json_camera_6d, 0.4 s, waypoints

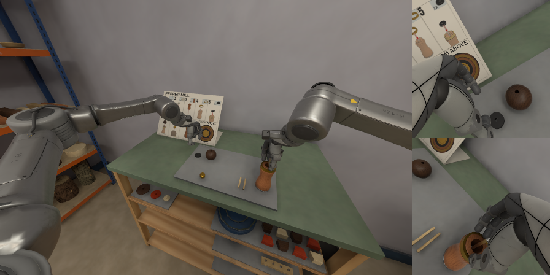R 227 91 501, 0 88 47, 11 -47 88, 35, tips 14 24 134, 26 78 135, 6 74 132, -11 44 72. L -47 21 690, 20 89 42, -45 46 -76, 24, tips 15 -22 122, 17 -79 124, 7 -47 80, -11 -43 71. Base. Head 17 30. Camera 459, 0 -87 -50
{"right": {"position": [0.227, 0.091, 0.501], "rotation": [-0.994, -0.054, 0.098, 0.111, -0.466, 0.878], "gripper": 0.035, "thumb": [0.014, 0.024, 0.134], "index": [0.026, 0.078, 0.135], "middle": [0.006, 0.074, 0.132], "ring": [-0.011, 0.044, 0.072]}, "left": {"position": [-0.047, 0.021, 0.690], "rotation": [0.872, 0.040, -0.488, -0.449, 0.464, -0.764], "gripper": 0.024, "thumb": [0.015, -0.022, 0.122], "index": [0.017, -0.079, 0.124], "middle": [0.007, -0.047, 0.080], "ring": [-0.011, -0.043, 0.071]}, "base": [0.000, 0.000, 0.000], "head": [0.288, 0.519]}

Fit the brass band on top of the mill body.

{"right": {"position": [0.228, 0.090, 0.497], "rotation": [-0.993, -0.062, 0.101, 0.118, -0.492, 0.862], "gripper": 0.053, "thumb": [0.012, 0.015, 0.134], "index": [0.026, 0.086, 0.135], "middle": [0.007, 0.086, 0.135], "ring": [-0.011, 0.044, 0.071]}, "left": {"position": [-0.046, 0.021, 0.691], "rotation": [0.872, 0.040, -0.488, -0.449, 0.464, -0.764], "gripper": 0.024, "thumb": [0.015, -0.022, 0.122], "index": [0.017, -0.080, 0.124], "middle": [0.007, -0.047, 0.080], "ring": [-0.011, -0.043, 0.071]}, "base": [0.000, 0.000, 0.000], "head": [0.288, 0.519]}
